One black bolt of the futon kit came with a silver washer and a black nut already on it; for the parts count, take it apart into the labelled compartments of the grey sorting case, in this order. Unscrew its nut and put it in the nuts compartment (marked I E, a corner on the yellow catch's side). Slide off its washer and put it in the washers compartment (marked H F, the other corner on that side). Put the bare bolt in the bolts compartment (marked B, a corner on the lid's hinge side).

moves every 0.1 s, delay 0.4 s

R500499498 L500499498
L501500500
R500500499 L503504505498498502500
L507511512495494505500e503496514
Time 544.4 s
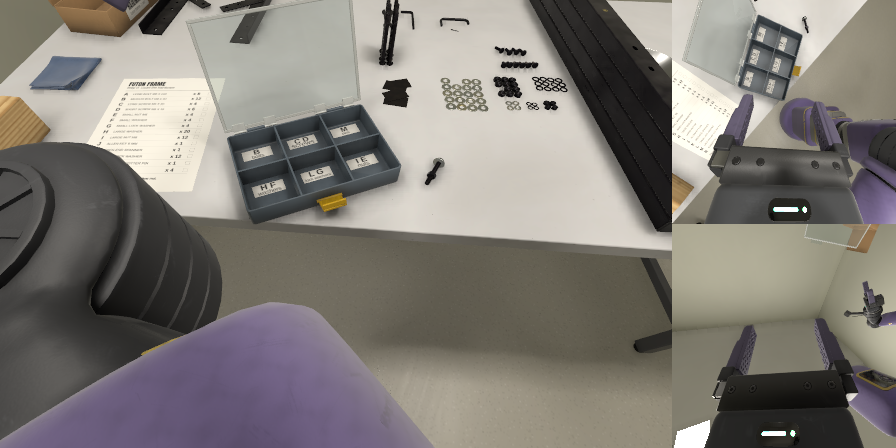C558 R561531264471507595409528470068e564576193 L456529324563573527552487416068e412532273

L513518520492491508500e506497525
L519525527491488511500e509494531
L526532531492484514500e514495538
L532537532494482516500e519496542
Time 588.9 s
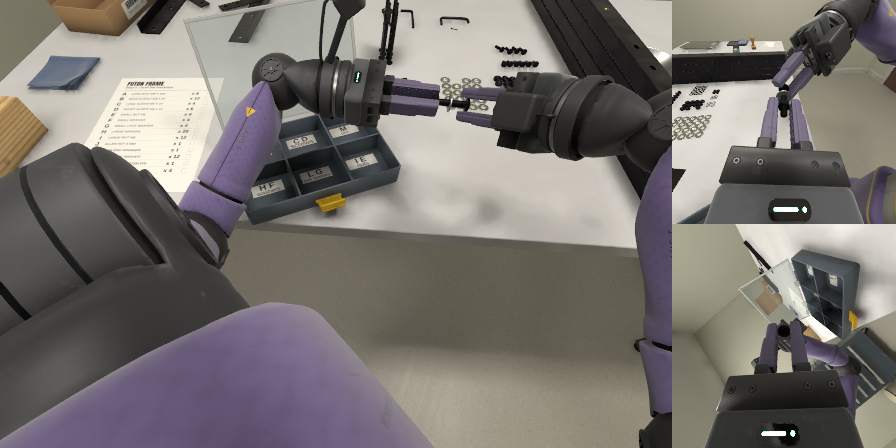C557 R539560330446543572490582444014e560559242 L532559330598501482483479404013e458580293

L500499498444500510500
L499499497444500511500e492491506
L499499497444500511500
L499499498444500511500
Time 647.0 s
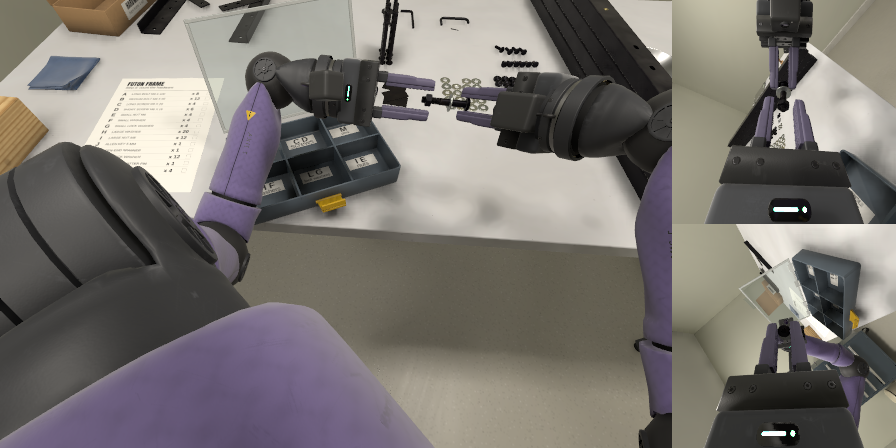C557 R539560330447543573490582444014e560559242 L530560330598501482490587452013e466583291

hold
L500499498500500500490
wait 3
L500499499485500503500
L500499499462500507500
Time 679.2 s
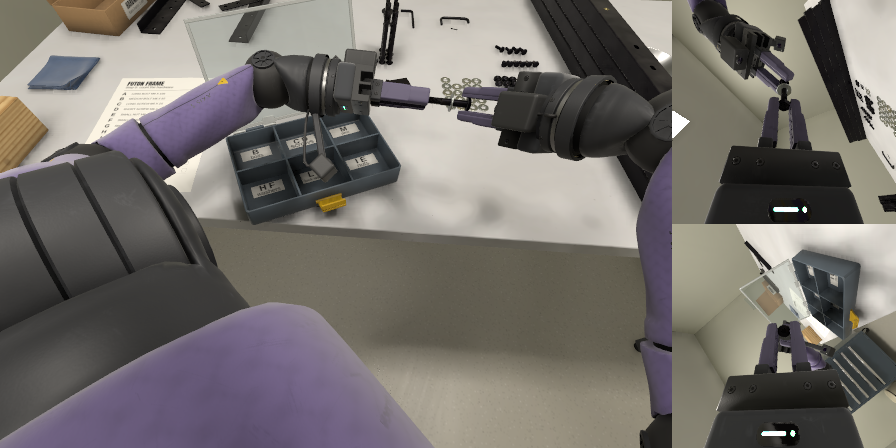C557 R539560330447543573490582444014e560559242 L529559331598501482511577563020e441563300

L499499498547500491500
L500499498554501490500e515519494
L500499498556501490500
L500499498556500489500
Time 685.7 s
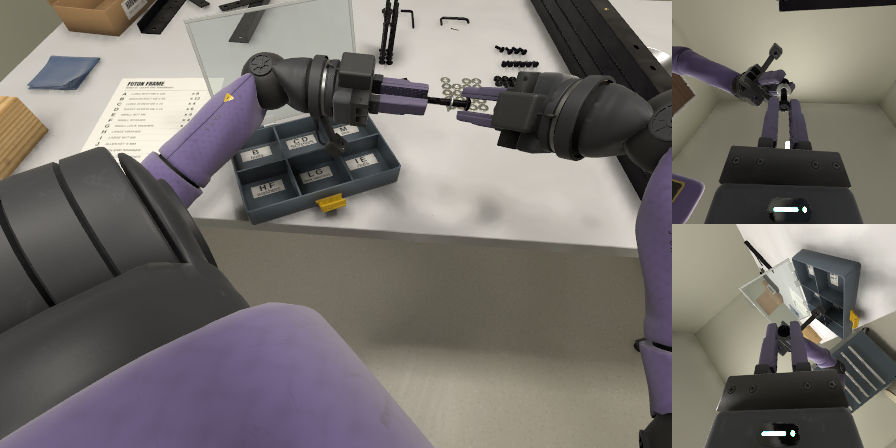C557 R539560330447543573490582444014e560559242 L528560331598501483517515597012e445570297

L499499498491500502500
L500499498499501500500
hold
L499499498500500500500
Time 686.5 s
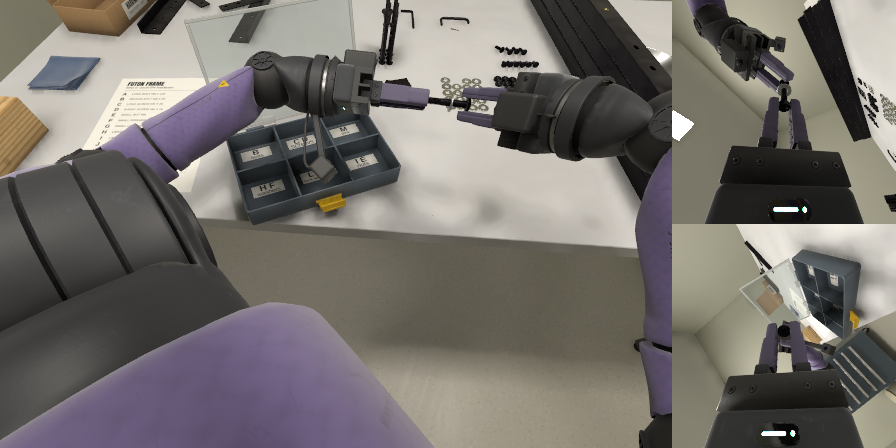C557 R539560330447543573490582444014e560559242 L528560331598501482511575565012e441564299

hold
hold
L499499498506500499500
L499499498527500495500
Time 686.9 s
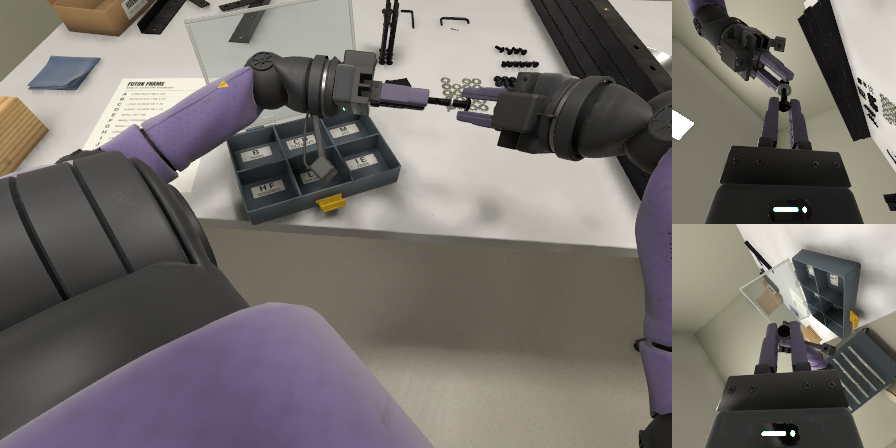C557 R539560330447543573490582444014e560559242 L528560331598501482511575565022e441564299

L499499498547501491500
L500499498555501490500
L500499499556500490500e516517495
L500499499556500490500
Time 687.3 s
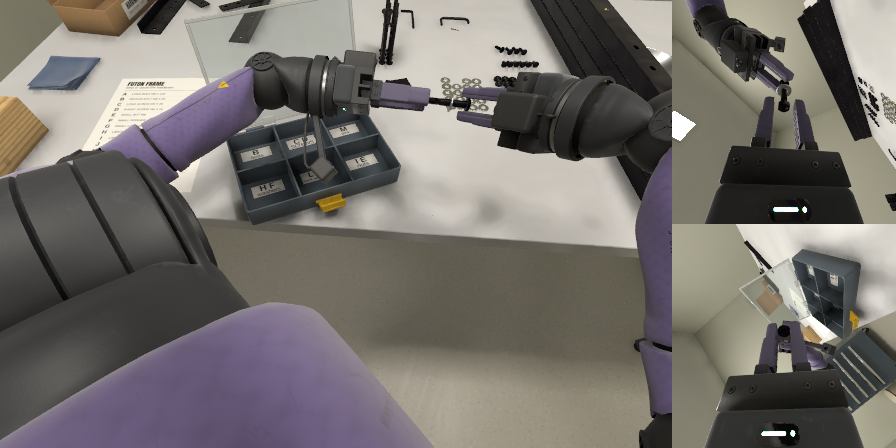C557 R539560330447543573490582444014e560559242 L528560330598501482512569572022e442565299

L500499498556500490500
L500499498556500490500
L499499498556501490500
L499499498556501489500
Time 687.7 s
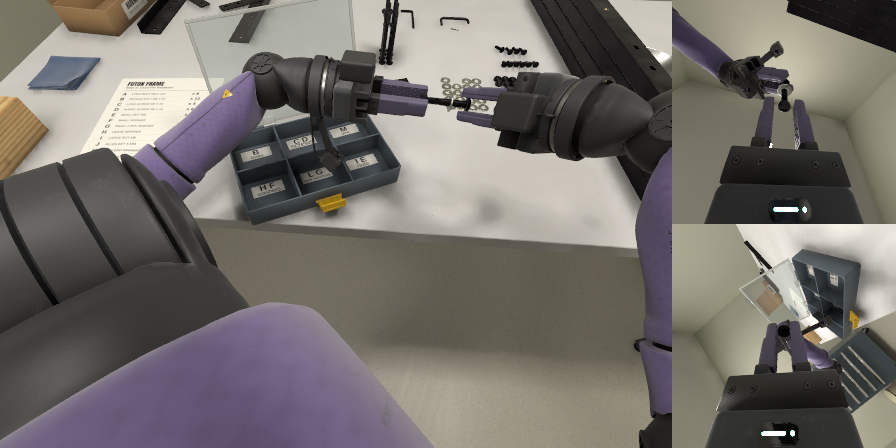C557 R539560330447543573490582444014e560559242 L528560331598501482518491598022e448573296

L500499499556500489500
L500499499555500490500e516509498
L500499498555501490500
L500499498556501490500
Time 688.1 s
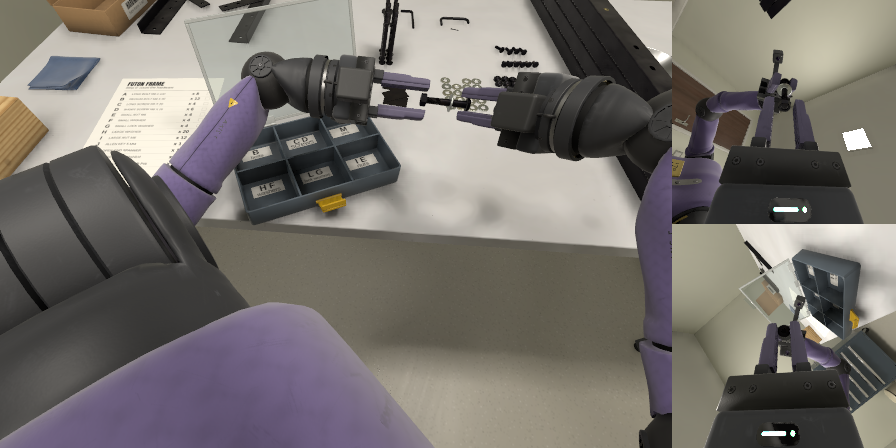C557 R539560330447543573490582444014e560559242 L528560330598501482511418556022e453577294

L500499499556500489500
L500499498556500489500
L500499498556501490500
L500499498556501490500
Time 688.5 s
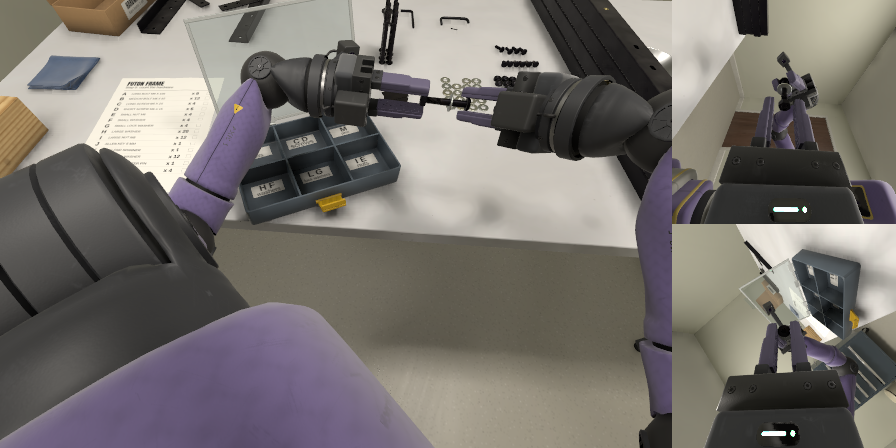C557 R539560330447543573490582444014e560559242 L528560331598501482496403475022e458580292

L500499499556501489500
L499498499556501489500e513503499
L499499498556500490500
L500499498556500490500
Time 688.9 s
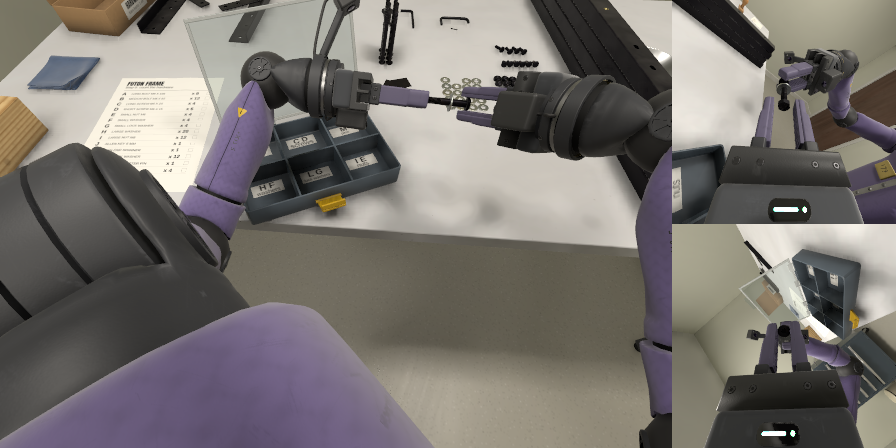C557 R539560330447543573490582444014e560559242 L528560330598501482483467407022e462582291

L500499499556501490500
L500499499556501490500
L500499498551501490500
L500499498530500494500
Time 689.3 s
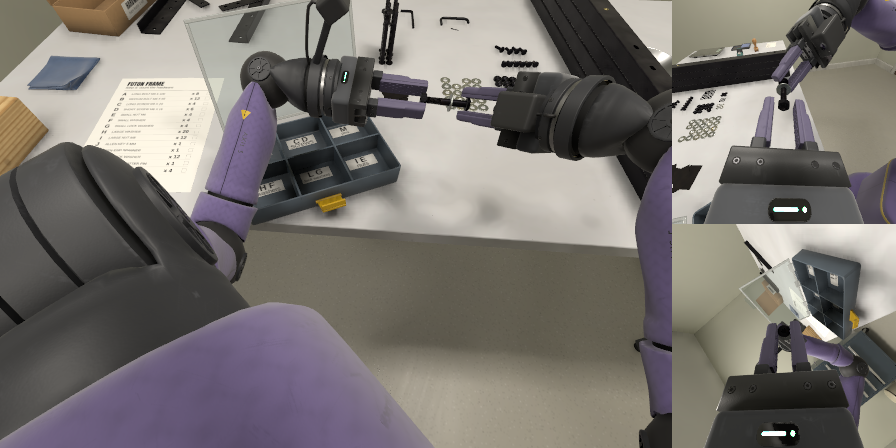C557 R539560330447543573490582444014e560559242 L528560330598501482484551416022e466583290

hold
L500499498501500500500
hold
L500499499500500500487
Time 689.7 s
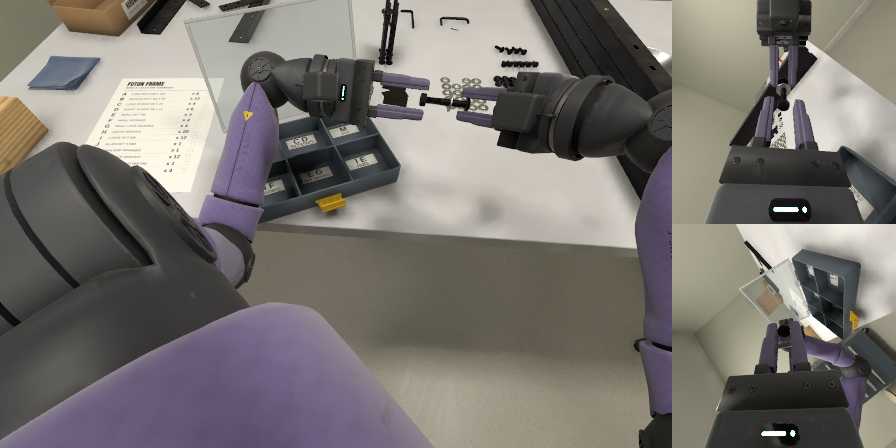C557 R539560330447543573490582444014e560559242 L528560331598501482494594468022e467584290

hold
hold
L499499498
hold
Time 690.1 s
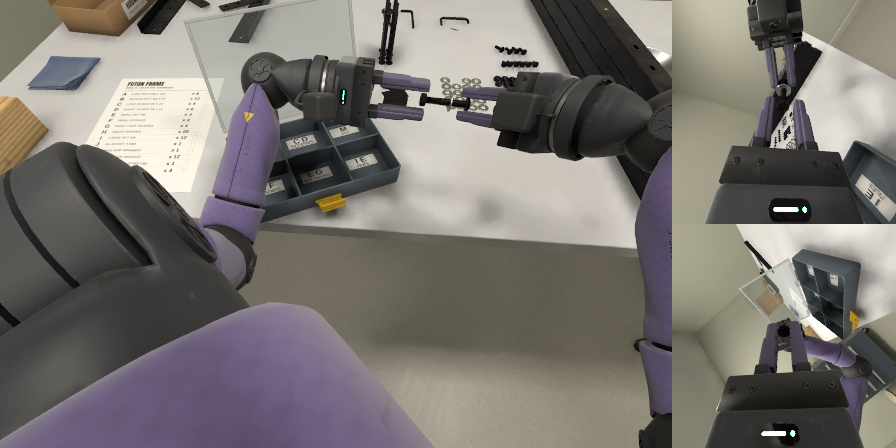C557 R539560330447543573490582444014e560559242 L528560331598501482494595469016e467584290

hold
L500499498500500500490
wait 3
L499499498495501501500
L499499498474500505500e502499503
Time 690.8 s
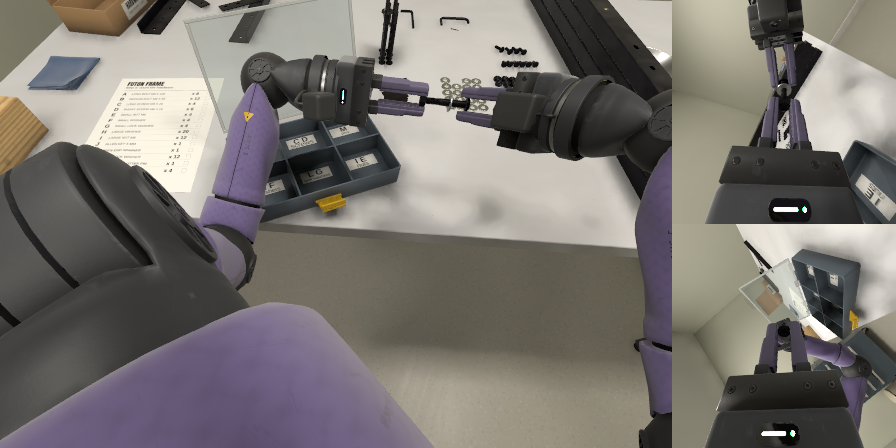C557 R539560330446543573490582444014e560559242 L528560331598501483494595469012e467584290

L500499498454500508500
L500499498446500510500
L499499498444500510500
L499499498445499510500
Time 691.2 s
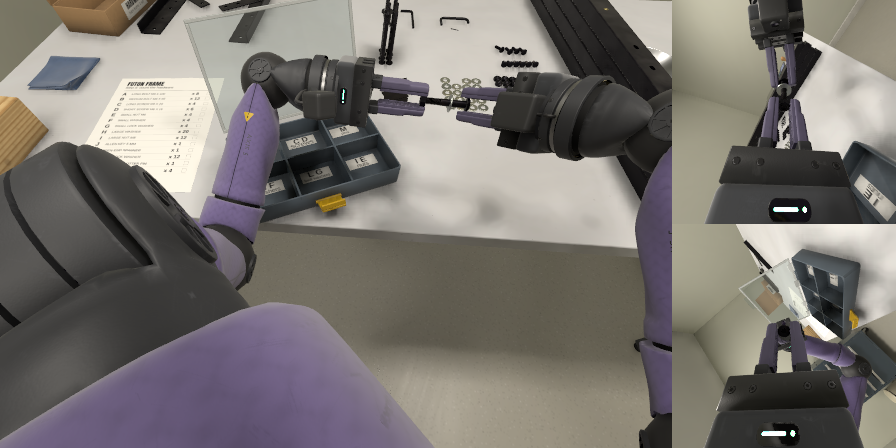C557 R539560330446543573490582444014e560559242 L528560331598501482492591460012e467584290

L499499498445499511500
L500499498444500511500e496497504
L500499498444500510500
L500499498445500510500
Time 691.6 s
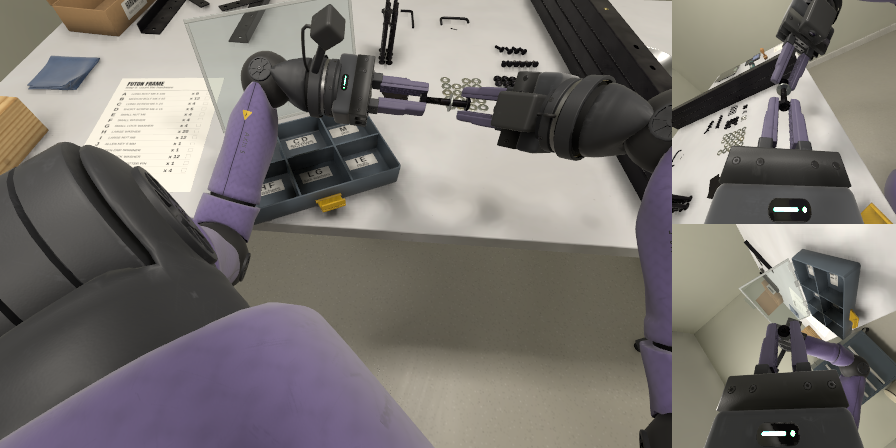C557 R539560330446543573490582444014e560559242 L528560331598500482483521404012e464583291

L499499498445500511500
L499499498444500511500
L499499498444499511500
L500499499444499511500e493495504
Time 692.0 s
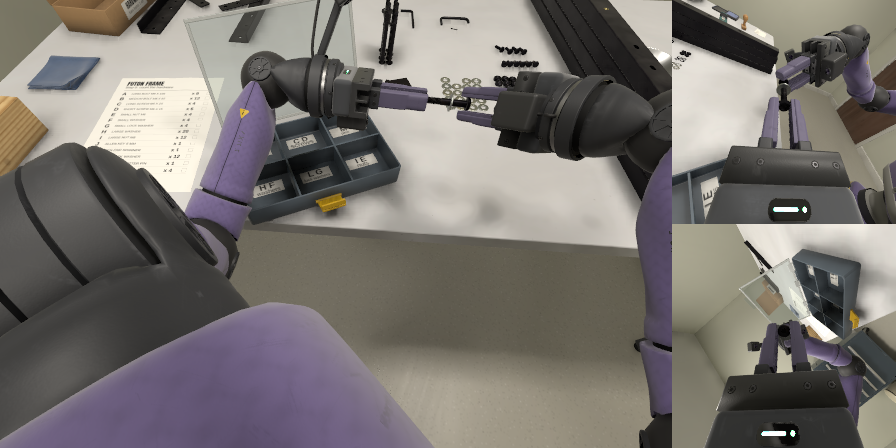C557 R539560330447543573490582444014e560559242 L528559331598500482485448416012e461582291

L500500499445500510500
L499500498445500510500
L499499498444500511500
L499499498445500511500
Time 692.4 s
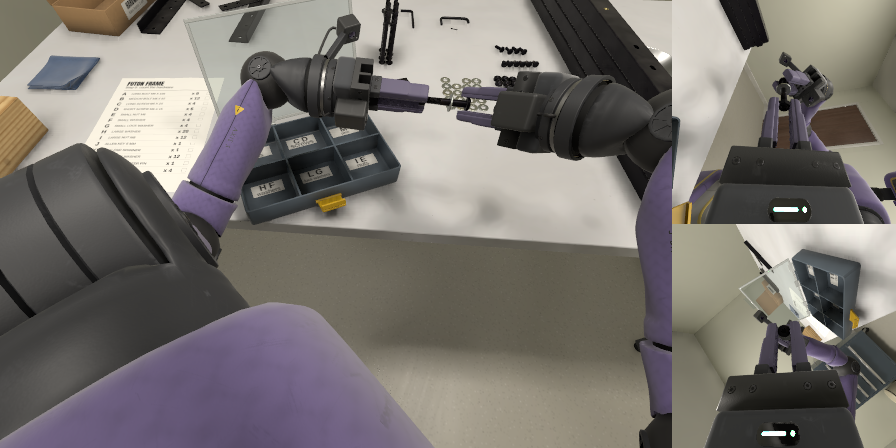C557 R539560330446543573490582444014e560559242 L528559331598501482500400496012e456579293

L500499498445500511500
L500499498444500511500
L499499498444500511500e492489507
L499500498445500511500
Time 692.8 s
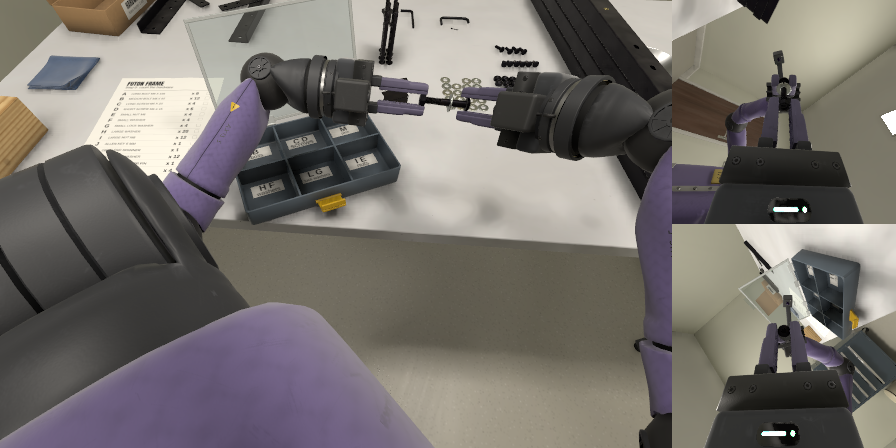C557 R539560330447543573490582444014e560559242 L528559331598500482513433573012e451576294

L500499498445500510500
L500499498444500510500
L499499498450500510500
L499499498471501506500
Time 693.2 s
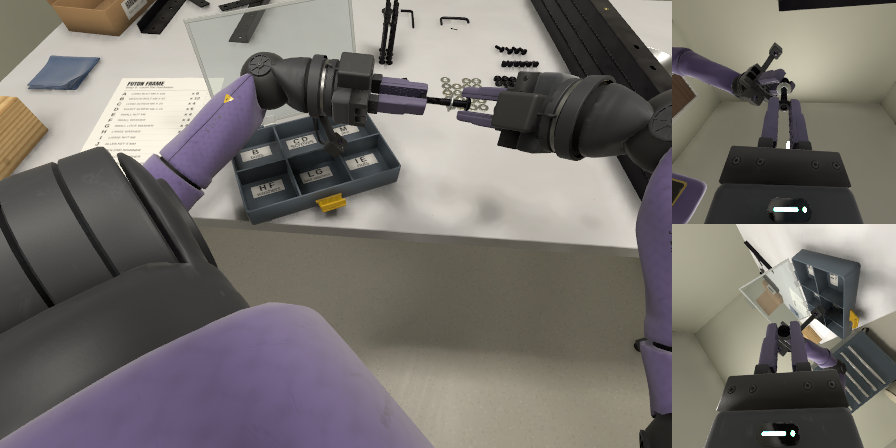C557 R539560330446543573490582444014e560559242 L528559331598501483517513598012e446571296

L499499498491501502500
L500499498499500500500
hold
hold
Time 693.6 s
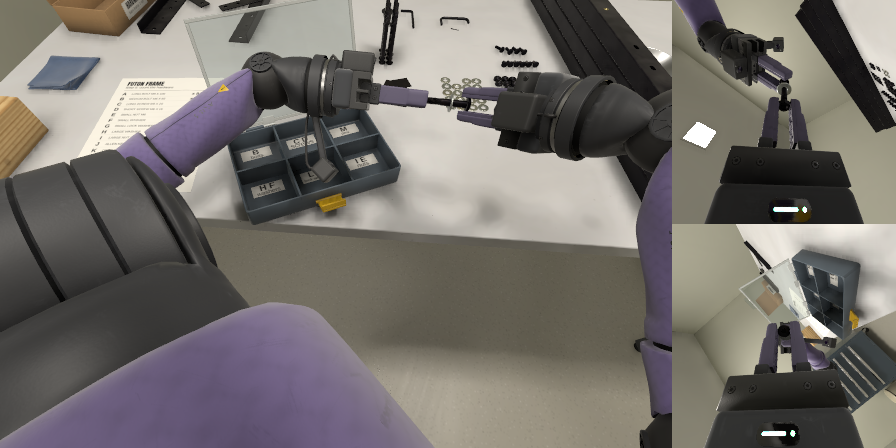C557 R539560330446543573490582444014e560559242 L528560331598501482511572568012e442565299

L499499498500500500510
hold
hold
hold
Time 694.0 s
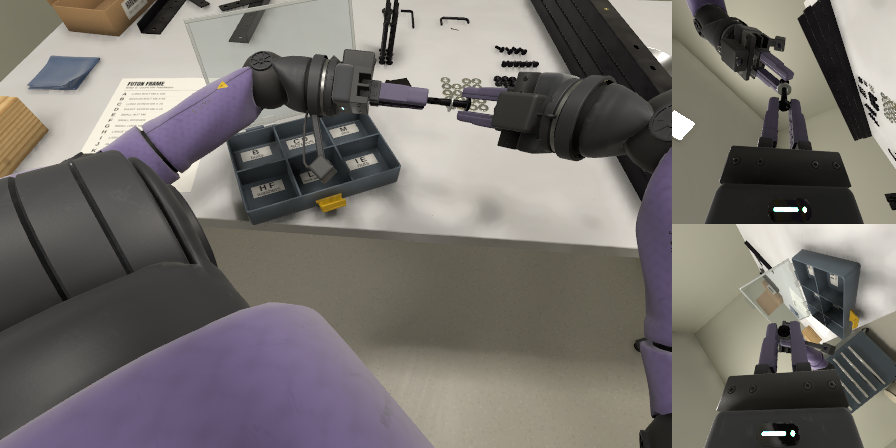C557 R539560330447543573490582444014e560559242 L528560331598501482511574566012e442565299

L500499498506500499500
L500499498527500495500
L500499498547501492500
L500499499554501490500e515517495
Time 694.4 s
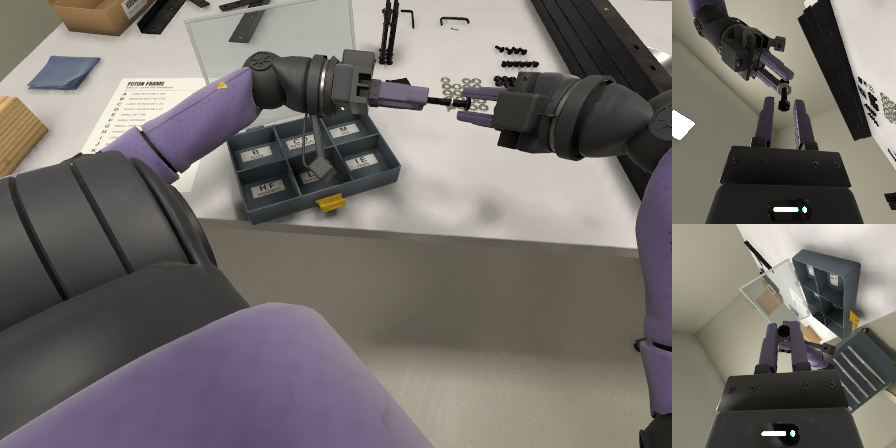C557 R539560330447543573490582444014e560559242 L528560331598501482511574566022e441565299

L499499499556500490500
L499499498556500490500
L500499498556501490500
L500499498556501489500
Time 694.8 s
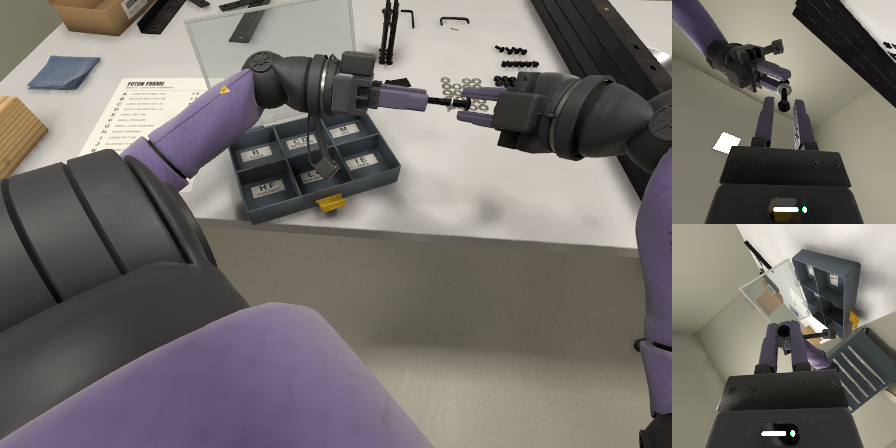C557 R539560330447543573490582444014e560559242 L528560331598501482518513598022e445570297

L500499498556500489500e516512496
L500499498556500490500
L500499498556500490500
L499499498555501490500
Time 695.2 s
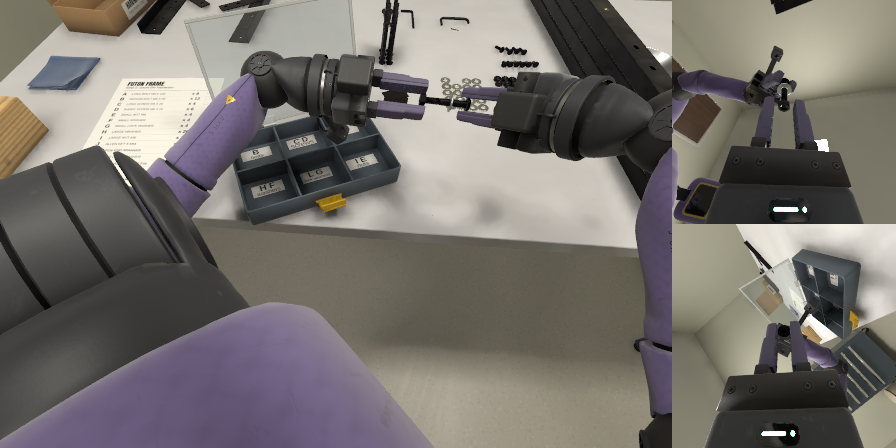C557 R539560330447543573490582444014e560559242 L528560331598501482514432572022e450575295

L499499499556501490500
L500499499556500489500
L500499498556500489500e515506498
L500499498556501490500
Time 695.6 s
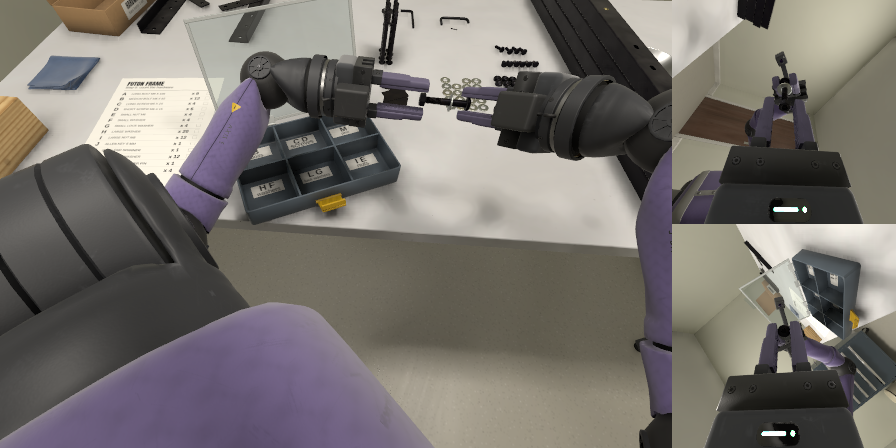C557 R539560330447543573490582444014e560559242 L528560331598501482500400495022e455579293

L500499498556501490500
L500499498556501489500
L500498499556501489500
L500499499556500490500
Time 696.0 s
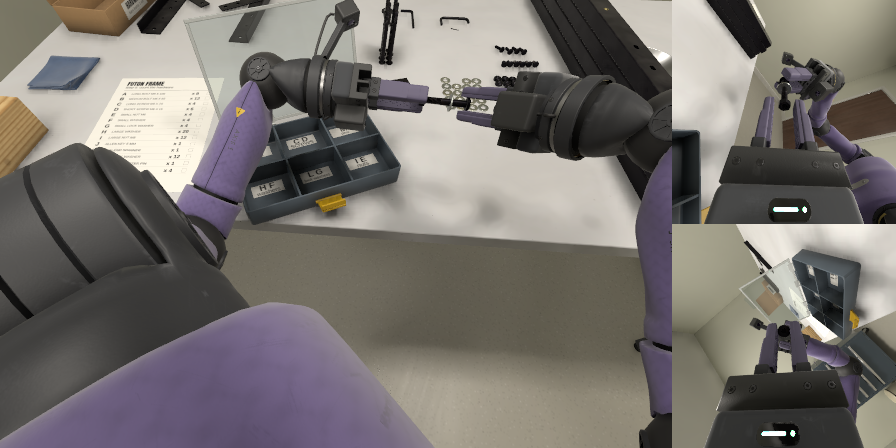C557 R539560330447543573490582444014e560559242 L528560331598501482486439422022e460581292

L500500498556500490500e511503499
L500499498556501490500
L500499498556501490500
L500499499556501489500
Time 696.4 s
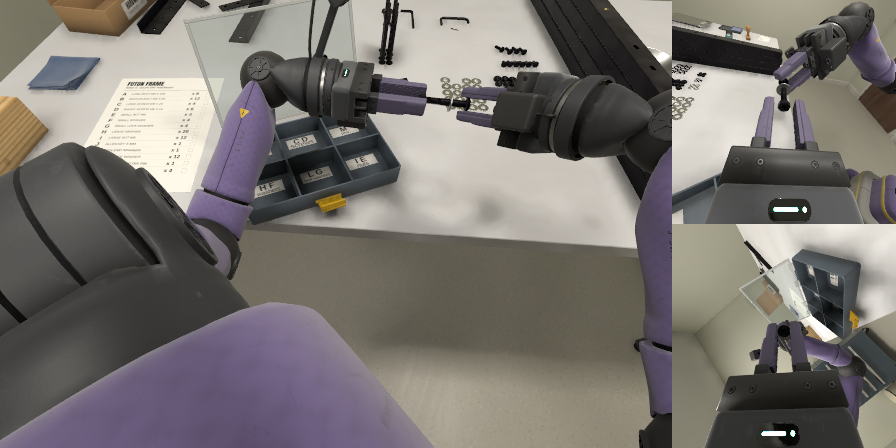C557 R539560330447543573490582444014e560559242 L528560331598501482483522404022e464583291

L499498499551501490500
L499499498530500495500
L500499498
L500499498501500500500
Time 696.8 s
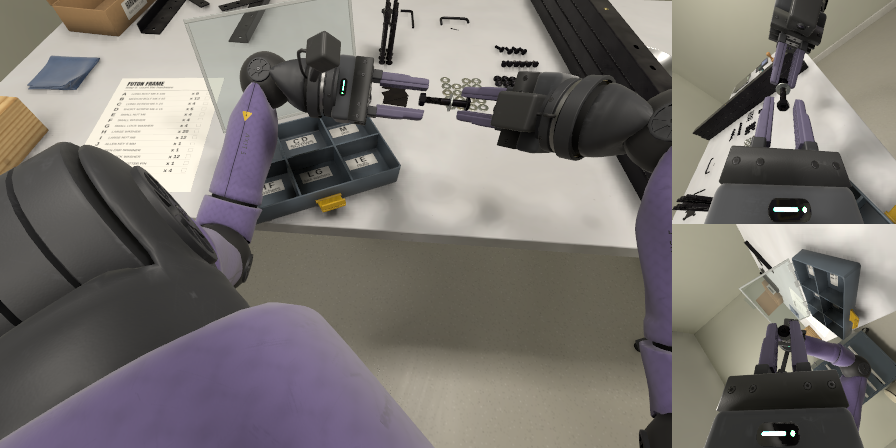C557 R539560330447543573490582444014e560559242 L528560331598500482491588454022e467584290

hold
hold
L500499499500500500487
hold
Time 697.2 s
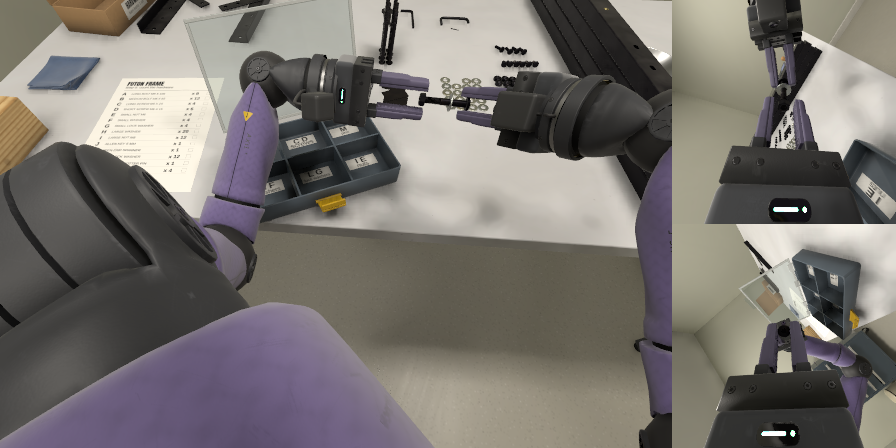C557 R539560330447543573490582444014e560559242 L528560331598501482494595470022e468584290

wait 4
L500499498500500500490
hold
hold
hold
L499499498495500501500
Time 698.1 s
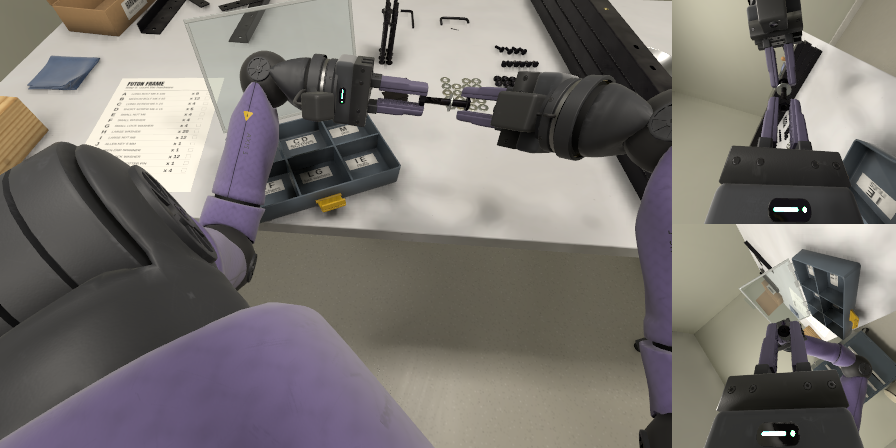C557 R539560330447543573490582444014e560559242 L528560331598501482494595470012e468584290

L499499498474500505500e502499502
L500499498454500508500
L500499499446500509500
L499499499445500510500
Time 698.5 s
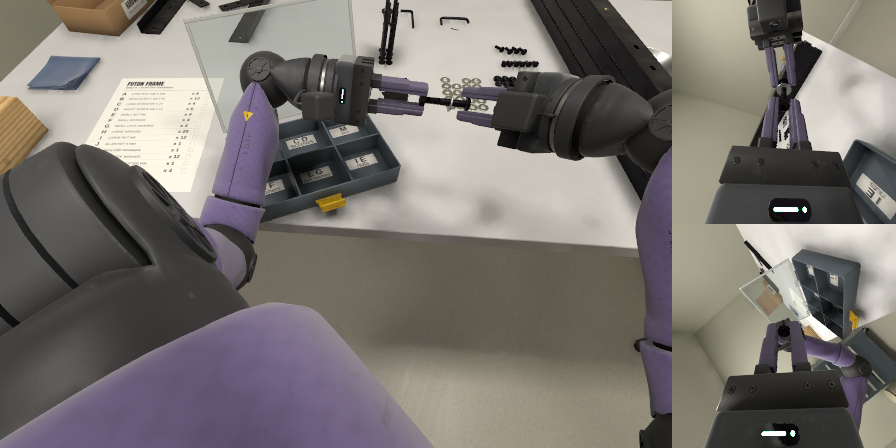C557 R539560330446543573490582444014e560559242 L528560331598501482493594467012e467584290

L499499498445499511500
L500499498445499511500
L500499498445500510500e496498503
L500499498444500510500
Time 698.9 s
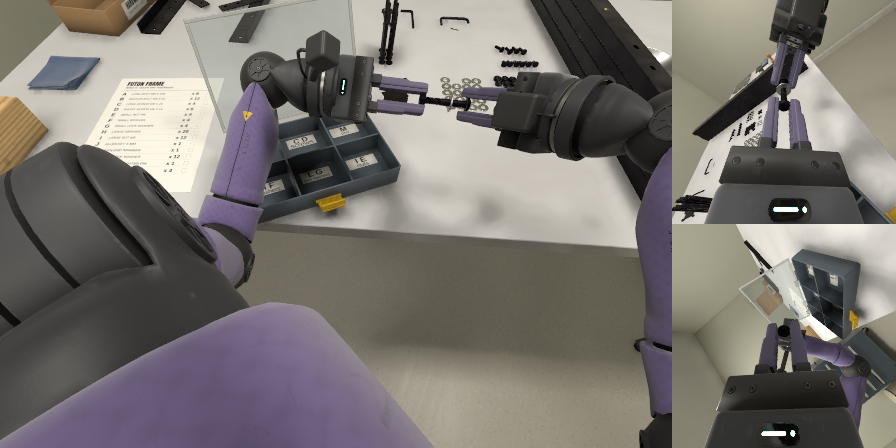C557 R539560330447543573490582444014e560559242 L528560331598500482483542411012e465583291

L500499498444499511500
L499499498445499511500
L499499498445500510500e494495504
L500500498445500510500
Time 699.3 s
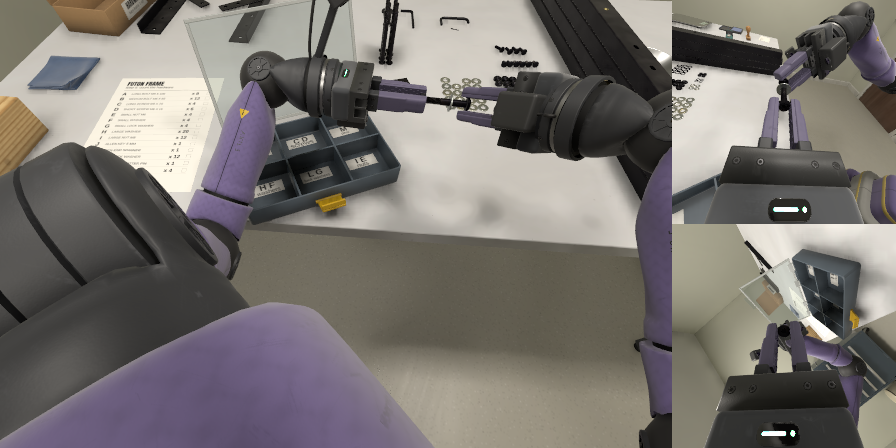C557 R539560330447543573490582444014e560559242 L528559331598500482483469407012e462582291

L500500498445500511500
L499499498444500511500
L499499498444500511500
L500499498445500511500e493493506
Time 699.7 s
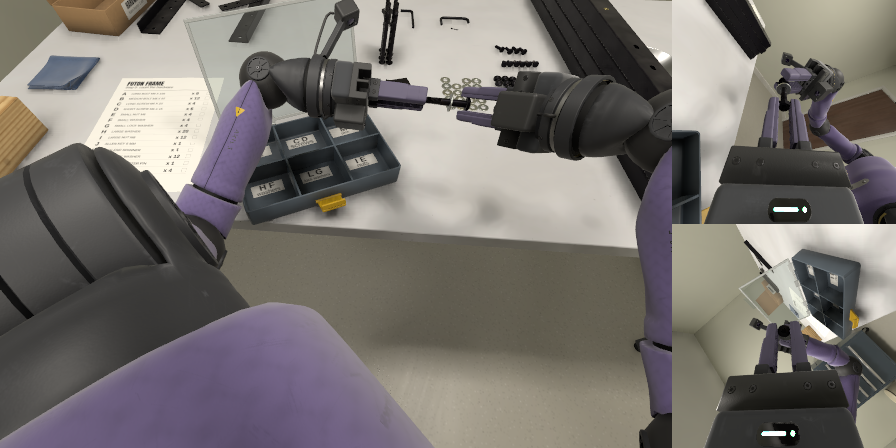C557 R539560330447543573490582444014e560559242 L528559331598500482493407463012e458580292

L500499498445500511500
L500499498445500511500
L499499498445500510500
L499500498445500510500
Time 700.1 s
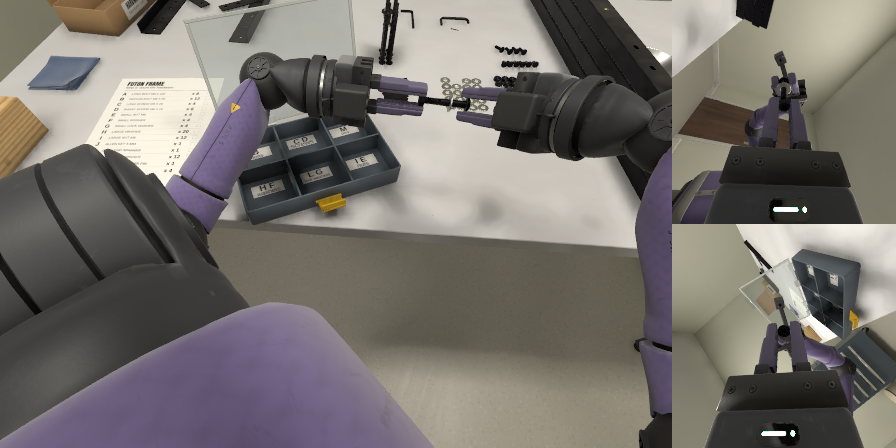C557 R539560330446543573490582444014e560559242 L528560331598500482510417555012e453577293

L500499498445500511500
L500499498445500511500e491486509
L499499498444500510500
L499499498450500509500
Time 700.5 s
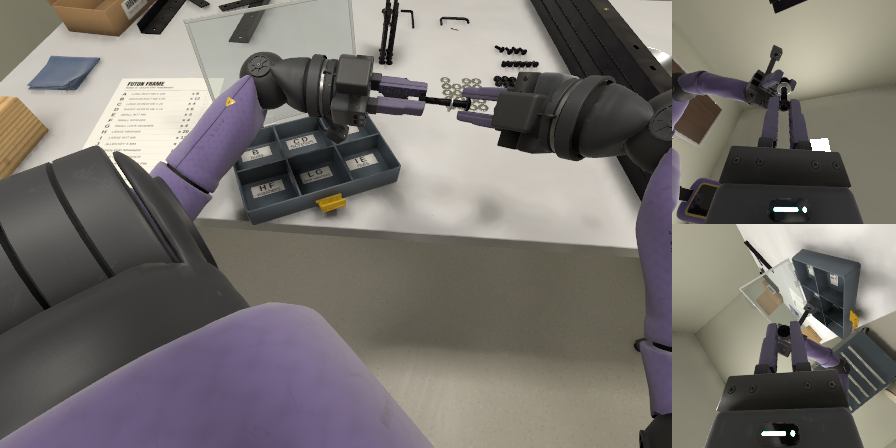C557 R539560330446543573490582444014e560559242 L528560331598500483517479596012e447573295

L500499498471501506500
L500499498491501502500
hold
L499499498500500500500
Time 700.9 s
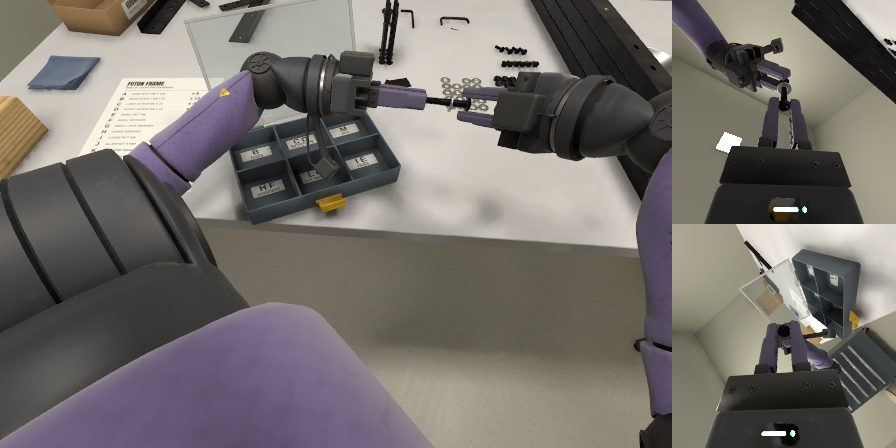C557 R539560330447543573490582444014e560559242 L528559331598500483514560579012e442566298

hold
hold
L500499498500500500510
hold
hold
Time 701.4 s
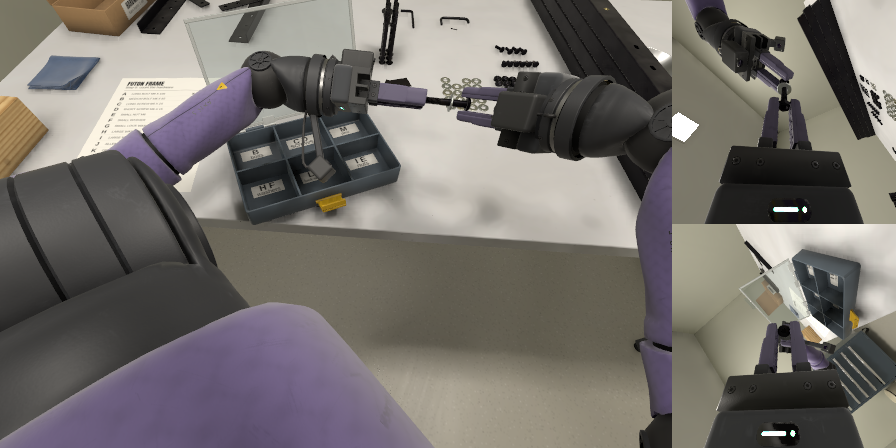C557 R539560330447543573490582444014e560559242 L528560331598500482512573567012e442565299

hold
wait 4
L499499498506500499500
L499499498527500495500
L500499498547500492500e513515496
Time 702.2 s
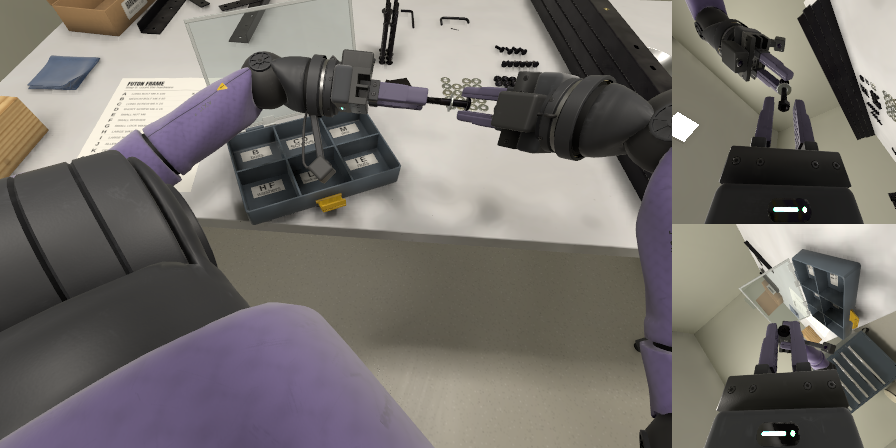C557 R539560330447543573490582444014e560559242 L528560331598501482512573567022e442565299

L500499498554501490500
L500499499556501490500
L500499499556500490500
L500499498556500490500
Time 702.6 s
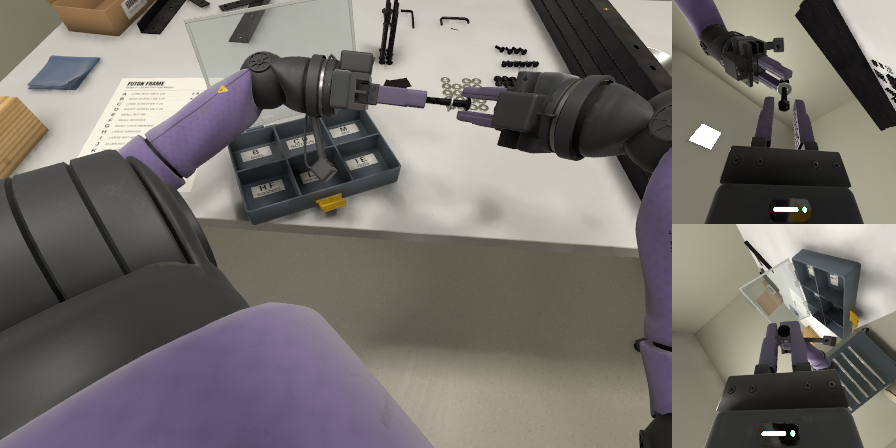C557 R539560330447543573490582444014e560559242 L528559331598501482517531593022e444569297

L499499498556500489500
L499499498556501489500e517511496
L500499498556501490500
L501499498556500490500
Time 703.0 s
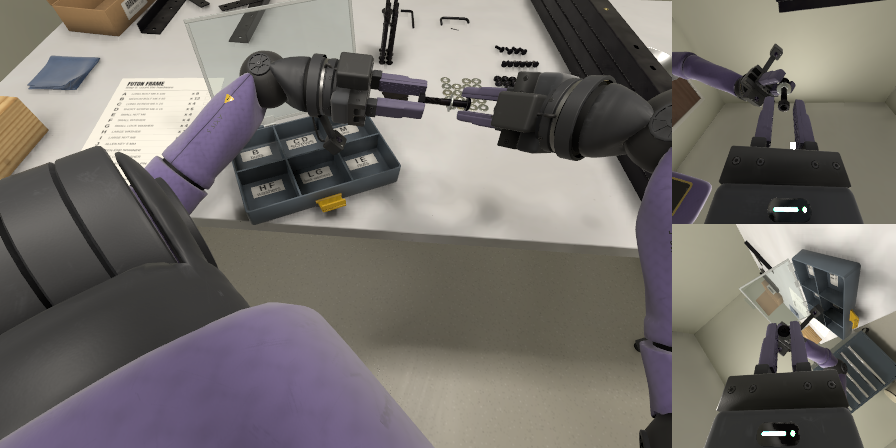C557 R539560330447543573490582444014e560559242 L528560331598501482516447584022e449574295

L500499499556500489500
L499499498556501490500
L500499498556500490500
L500499498555500489500
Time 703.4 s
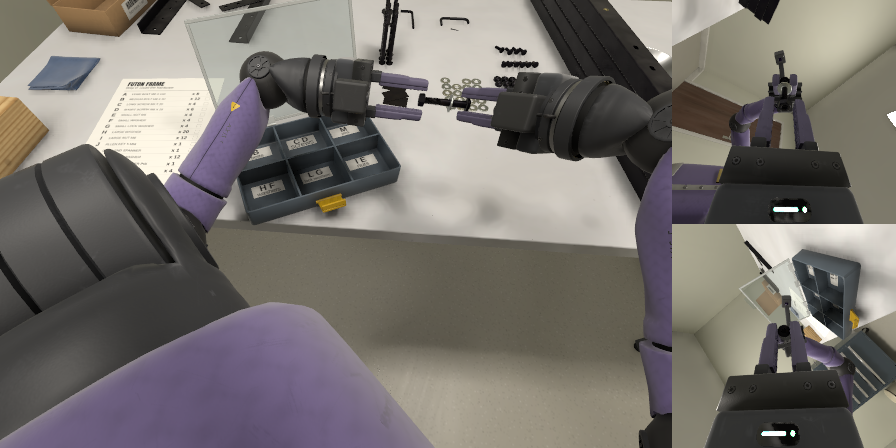C557 R539560330447543573490582444014e560559242 L528560331598501482503401514022e455579293

L500499499556501489500e514505500
L500499499556501490500
L500499498556500490500
L499499498556500489500
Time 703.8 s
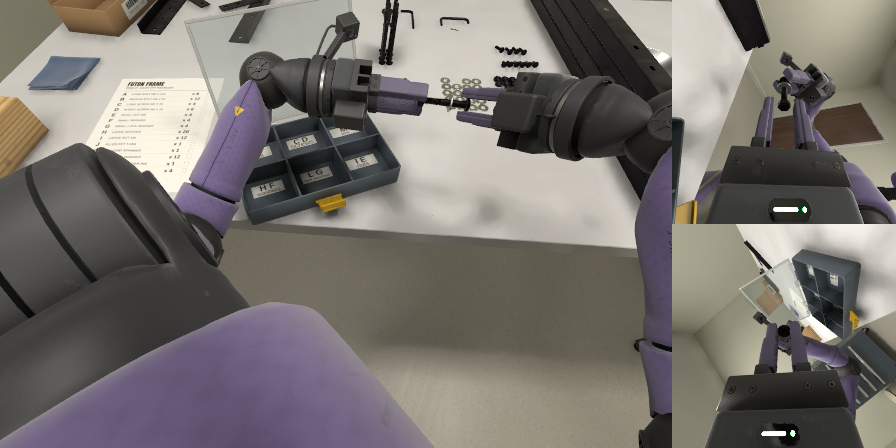C557 R539560330447543573490582444014e560559242 L528560331598501482489425435022e459581291

L500499498556501490500
L500499499556501490500
L500499499556501490500e512502501
L500499498556501490500
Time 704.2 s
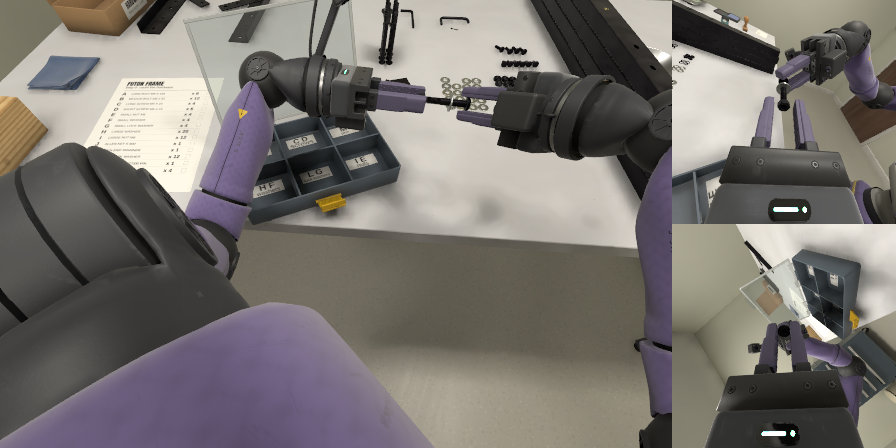C557 R539560330447543573490582444014e560559242 L528560330598501482483492402022e463583291

L500499498556501489500
L499499499551501490500
L500499499530500495500
L500499498510500498500
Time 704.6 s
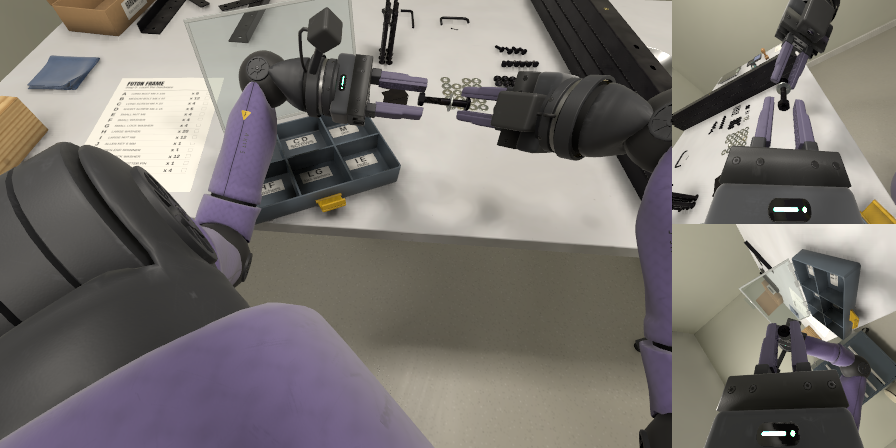C557 R539560330447543573490582444014e560559242 L528560331598501482487571431022e467584290

hold
hold
L500499499499500501487
hold
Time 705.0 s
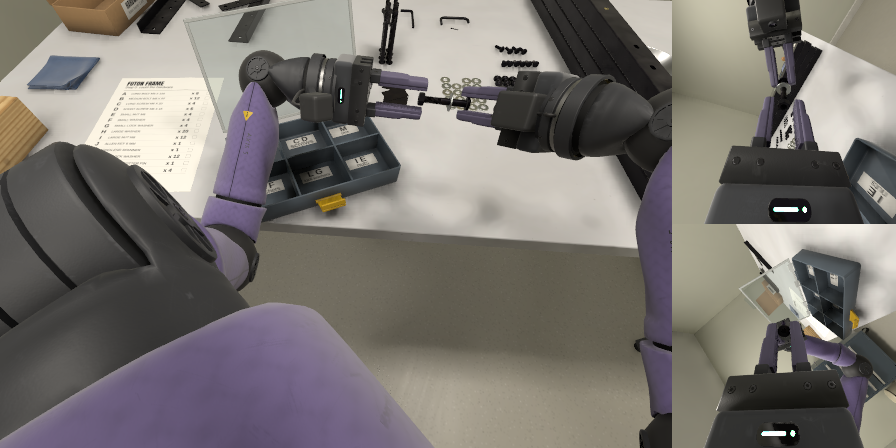C557 R539560330447543573490582444014e560559242 L528559331598500482494596473022e468584290

L500499498
hold
hold
hold
